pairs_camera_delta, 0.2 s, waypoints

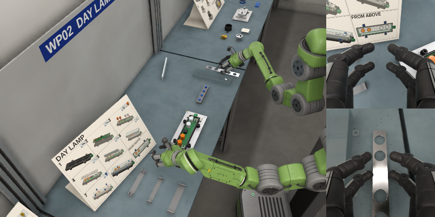R 354 -252 1760, -59 28 76, 44 -68 59, 28, tips 18 -21 147, 18 22 146, -18 22 146, -18 -22 147. L -13 194 1257, -47 2 88, 76 -51 41, 21, tips 18 19 147, 18 -18 147, -18 -18 146, -18 18 147. Base. Camera 1172, -5 -68 -74

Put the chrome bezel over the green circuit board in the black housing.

R: position x=+1 y=+3 z=+2 grip=-9 thumb thumb_x=+0 thumb_y=+5 thumb_z=+0 index index_x=+0 index_y=-4 index_z=+0 middle middle_x=+0 middle_y=-5 middle_z=+0 ring ring_x=+0 ring_y=+5 ring_z=+0 | L: position x=+0 y=+0 z=+0 grip=+1 thumb thumb_x=+0 thumb_y=+0 thumb_z=+0 index index_x=+0 index_y=+0 index_z=+0 middle middle_x=+0 middle_y=-1 middle_z=+0 ring ring_x=+0 ring_y=+1 ring_z=+0 | base forward=+0 left=+0 turn_left=+0.0
